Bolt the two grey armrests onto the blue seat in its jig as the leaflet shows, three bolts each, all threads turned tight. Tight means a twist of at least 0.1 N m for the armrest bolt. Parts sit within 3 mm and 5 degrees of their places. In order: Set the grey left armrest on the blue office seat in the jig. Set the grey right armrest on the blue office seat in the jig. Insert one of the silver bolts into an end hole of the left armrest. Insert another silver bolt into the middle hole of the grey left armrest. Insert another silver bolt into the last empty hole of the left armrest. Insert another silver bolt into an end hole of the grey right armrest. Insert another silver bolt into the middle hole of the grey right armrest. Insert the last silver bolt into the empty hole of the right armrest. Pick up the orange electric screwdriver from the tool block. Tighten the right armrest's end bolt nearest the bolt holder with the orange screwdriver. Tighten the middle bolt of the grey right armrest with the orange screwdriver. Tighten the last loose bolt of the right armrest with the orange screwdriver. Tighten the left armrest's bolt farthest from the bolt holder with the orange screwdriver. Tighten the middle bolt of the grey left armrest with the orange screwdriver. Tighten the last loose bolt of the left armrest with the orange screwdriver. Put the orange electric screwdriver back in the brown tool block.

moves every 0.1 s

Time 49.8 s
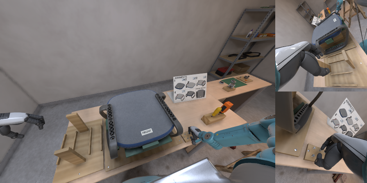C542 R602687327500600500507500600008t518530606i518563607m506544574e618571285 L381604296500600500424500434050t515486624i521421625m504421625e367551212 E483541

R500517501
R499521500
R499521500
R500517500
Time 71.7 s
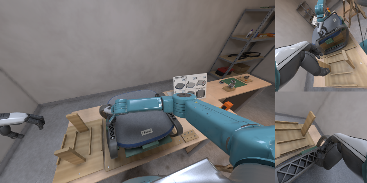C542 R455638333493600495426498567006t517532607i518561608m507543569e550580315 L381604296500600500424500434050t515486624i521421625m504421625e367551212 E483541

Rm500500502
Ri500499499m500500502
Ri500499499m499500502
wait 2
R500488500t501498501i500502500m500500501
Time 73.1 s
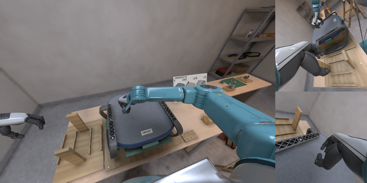C542 R478623341495600497433499574008t517530606i518563608m506543574e573570318 L381604296500600500424500434050t515486624i521421625m504421625e367551212 E483541

R551497517501506497500e539488492
R552498516501507497500e538487490
R552498514502507496500
R552499512502507496500
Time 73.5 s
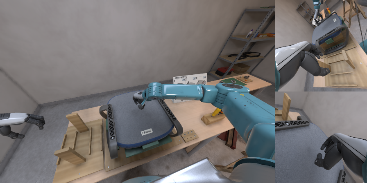C542 R504622349499600500442500581008t517530606i518563608m506543574e590566314 L381604296500600500424500434050t515486624i521421625m504421625e367551212 E483541

R552500510502507495500
R553500509502507495500
R553500508503507494500
R553501506503507494500
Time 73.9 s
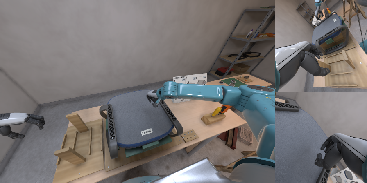C542 R524621353505600503449500586008t517530606i518563608m506543574e604562306 L381604296500600500424500434050t515486624i521421625m504421625e367551212 E483541

R553502504504508493500
R553502503504508493500
R553503502504508493500
R553503501504508492500
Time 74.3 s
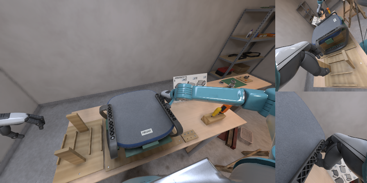C542 R550622355517598508461499592008t517530606i518563608m506543574e615558296 L381604296500600500424500434050t515486624i521421625m504421625e367551212 E483541

R553503500504508492500
R553504499504508492500
R553505499504508492500
R552508497503509494500
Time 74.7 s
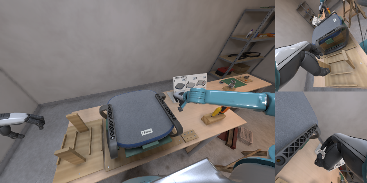C542 R573624355529595512472497596008t517530606i518563608m506543574e623553286 L381604296500600500424500434050t515486624i521421625m504421625e367551212 E483541

R551513494503509496500
R549520491502509499500
R546527488501508502500
R540533484500508505500
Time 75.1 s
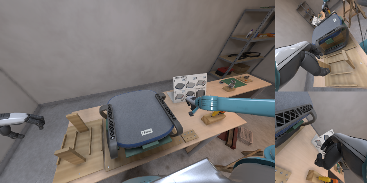C542 R594632352532594510484495599008t517530606i518563608m506543574e627549278 L381604296500600500424500434050t515486624i521421625m504421625e367551212 E483541

R535537481499508508500
R530540480498508511500
R528542479498507512500
R526543478498507512500
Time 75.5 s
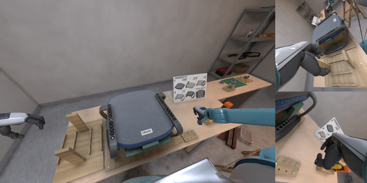C542 R608649343519598505496496600008t517530606i518563608m506543574e628549276 L381604296500600500424500434050t515486624i521421625m504421625e367551212 E483541

R526543479498507512500
R523545481498506511500
R519547484498505509500
R512550489499504507500e487533515
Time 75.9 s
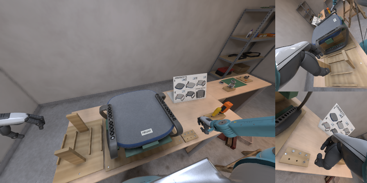C542 R617669335504600501505499600008t517530606i518563608m506543574e626557278 L381604296500600500424500434050t515486624i521421625m504421625e367551212 E483541

R507549494
R501538499500501502500
R500528499
R500514500
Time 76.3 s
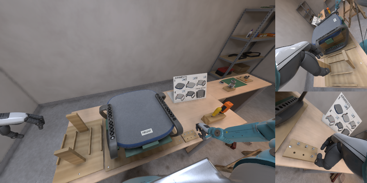C542 R619685333500600500507500600008t517530606i518563608m506543574e620571282 L381603296500600500424500434050t515486624i521421625m504421625e367551212 E483541

R500505500
R500500501
hold
R500501500
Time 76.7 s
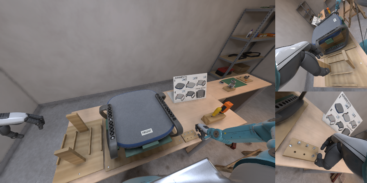C542 R619687333500600500507500600008t517530606i518563608m506543574e619572283 L381603296500600500424500434050t515486624i521421625m504421625e367551212 E483541

R500508500e497510497
R500517500e493519494
R500521500501500499500e490524494
R500520500e489524494
